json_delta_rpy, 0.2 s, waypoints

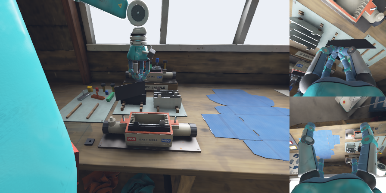R 418 29 481, 0 0 -100, 0 100 0, 126, tips 0 -73 123, 72 0 123, 0 72 123, -72 0 123. L 391 447 164, 0 0 -100, -81 -59 0, 0, tips 0 6 122, 7 0 122, 0 -7 122, -7 0 122. Base. Head 53 28. Camera 132 72 324, 54 70 -47, 79 -61 0

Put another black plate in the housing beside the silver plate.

{"right": {"position": {"x": 0.4, "y": 0.1, "z": -0.2}, "rotation": {"roll": 0.0, "pitch": 0.1, "yaw": 0.0}, "middle": {"middle_x": 0.0, "middle_y": -0.1, "middle_z": 0.0}}, "left": {"position": {"x": -18.3, "y": -23.2, "z": 5.7}, "rotation": {"roll": -0.3, "pitch": 0.4, "yaw": 28.5}, "thumb": {"thumb_x": 0.0, "thumb_y": -23.0, "thumb_z": -18.0}, "index": {"index_x": -32.7, "index_y": 0.0, "index_z": -30.8}, "middle": {"middle_x": 0.0, "middle_y": 31.7, "middle_z": -29.7}, "ring": {"ring_x": 33.5, "ring_y": 0.0, "ring_z": -30.7}}, "base": {"forward": -0.3, "left": 0.0, "turn_left": 0.0}}
